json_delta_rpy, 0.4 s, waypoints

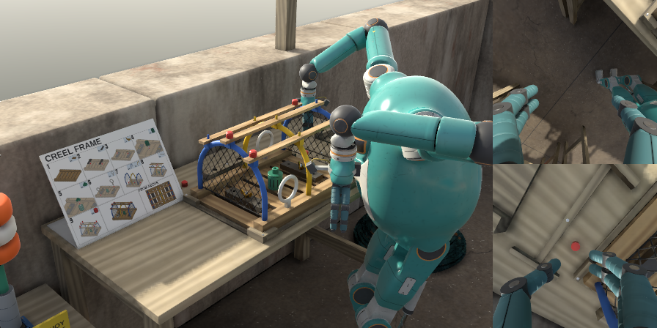R 248 -480 106, -2 1 -100, 6 100 1, 42, tips 0 -30 146, 12 29 147, -12 29 147. L 269 414 265, 0 1 -100, -16 -99 -1, 110, tips 0 65 145, 12 -63 146, -12 -63 147. Base. Camera 491 1551 955, 0 -90 -44, -100 0 0

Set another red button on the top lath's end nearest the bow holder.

{"right": {"position": {"x": -1.5, "y": 1.0, "z": -58.8}, "rotation": {"roll": -0.1, "pitch": -0.3, "yaw": 0.0}, "thumb": {"thumb_x": 0.0, "thumb_y": -0.1, "thumb_z": 0.0}, "index": {"index_x": 0.0, "index_y": -0.6, "index_z": -0.1}, "middle": {"middle_x": 0.0, "middle_y": 0.1, "middle_z": -0.1}}, "left": {"position": {"x": 0.0, "y": 0.0, "z": -0.1}, "grip": 0.87, "thumb": {"thumb_x": 0.0, "thumb_y": 0.5, "thumb_z": 0.4}, "index": {"index_x": 0.0, "index_y": -0.7, "index_z": -0.3}, "middle": {"middle_x": 0.0, "middle_y": -0.3, "middle_z": -0.1}}}
